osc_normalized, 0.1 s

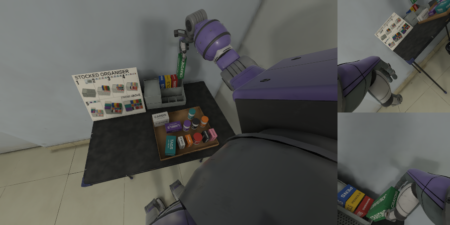R 572 -489 1054, -1 1 -100, 90 -44 -1, 34, tips 15 14 124, 15 80 125, 6 45 63, -10 43 56. L 176 455 881, 27 3 -96, -81 54 -21, 40, tips 15 -19 124, 24 -74 125, 6 -75 125, -10 -40 66. Base. Head -35 55. Camera 73 -41 1416, 47 -33 -82, -57 -82 0

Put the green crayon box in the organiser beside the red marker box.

[0.001, -0.003, -0.037, 0.000, 0.000, 0.000, 0.62, 0.000, 0.000, 0.000, 0.000, 0.000, 0.000, 0.000, 0.000, 0.000, 0.000, 0.000, 0.000, 0.000, 0.000, 0.000, 0.000, 0.000, 0.000, 0.16, 0.000, 0.000, 0.000, 0.000, 0.000, 0.000, 0.000, 0.000, 0.000, 0.000, 0.000, 0.000, 0.000, 0.000, 0.000, 0.000, 0.000]
